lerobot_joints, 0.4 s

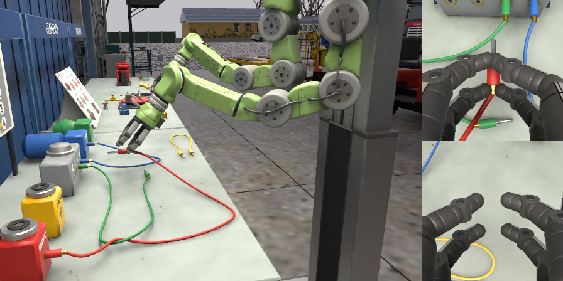R joints 51 -15 84 51 79 -123 80, 494 -483 198, 62 16 -77, 25 -97 0, 16, tips 18 -16 147, 18 16 146, -18 16 147, -18 -16 147. L joints -32 -2 60 52 5 -89 147, 632 -50 108, 65 0 -76, 0 -100 0, 0, tips 18 3 144, 18 -6 146, -18 -8 146, -18 10 146. Torso joints 733. Base. Camera 604 1028 427, -21 -94 -28, -98 22 -1
{"right_j1.pos": 51.1, "right_j2.pos": -15.0, "right_j3.pos": 84.3, "right_j4.pos": 51.1, "right_j5.pos": 78.6, "right_j6.pos": -122.7, "right_j7.pos": 79.7, "right_grip.pos": 12, "right_thumb_x.pos": 18.4, "right_thumb_y.pos": -15.6, "right_thumb_z.pos": 146.6, "right_index_x.pos": 18.4, "right_index_y.pos": 16.0, "right_index_z.pos": 146.3, "right_middle_x.pos": -18.4, "right_middle_y.pos": 16.3, "right_middle_z.pos": 146.9, "right_ring_x.pos": -18.4, "right_ring_y.pos": -16.2, "right_ring_z.pos": 146.9, "left_j1.pos": -31.8, "left_j2.pos": -1.7, "left_j3.pos": 59.6, "left_j4.pos": 51.8, "left_j5.pos": 5.5, "left_j6.pos": -88.8, "left_j7.pos": 147.2, "left_grip.pos": 0, "left_thumb_x.pos": 18.4, "left_thumb_y.pos": 2.6, "left_thumb_z.pos": 144.2, "left_index_x.pos": 18.4, "left_index_y.pos": -5.6, "left_index_z.pos": 146.0, "left_middle_x.pos": -18.4, "left_middle_y.pos": -8.1, "left_middle_z.pos": 146.2, "left_ring_x.pos": -18.4, "left_ring_y.pos": 9.8, "left_ring_z.pos": 146.4, "t1.pos": 733.2, "forward.pos": 0.0, "left.pos": 0.0, "turn_left.pos": 0.0}

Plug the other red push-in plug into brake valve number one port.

{"right_j1.pos": 51.5, "right_j2.pos": -14.1, "right_j3.pos": 83.7, "right_j4.pos": 50.4, "right_j5.pos": 78.7, "right_j6.pos": -122.6, "right_j7.pos": 79.3, "right_grip.pos": 12, "right_thumb_x.pos": 18.4, "right_thumb_y.pos": -15.7, "right_thumb_z.pos": 146.6, "right_index_x.pos": 18.4, "right_index_y.pos": 16.1, "right_index_z.pos": 146.2, "right_middle_x.pos": -18.4, "right_middle_y.pos": 16.8, "right_middle_z.pos": 147.2, "right_ring_x.pos": -18.4, "right_ring_y.pos": -16.1, "right_ring_z.pos": 147.0, "left_j1.pos": -32.2, "left_j2.pos": -1.2, "left_j3.pos": 59.3, "left_j4.pos": 51.3, "left_j5.pos": 5.1, "left_j6.pos": -88.9, "left_j7.pos": 147.6, "left_grip.pos": 0, "left_thumb_x.pos": 18.4, "left_thumb_y.pos": -35.0, "left_thumb_z.pos": 110.6, "left_index_x.pos": 18.4, "left_index_y.pos": 46.7, "left_index_z.pos": 88.9, "left_middle_x.pos": -18.4, "left_middle_y.pos": 44.9, "left_middle_z.pos": 89.3, "left_ring_x.pos": -18.4, "left_ring_y.pos": -44.2, "left_ring_z.pos": 90.4, "t1.pos": 733.2, "forward.pos": 0.2, "left.pos": 1.1, "turn_left.pos": 0.0}
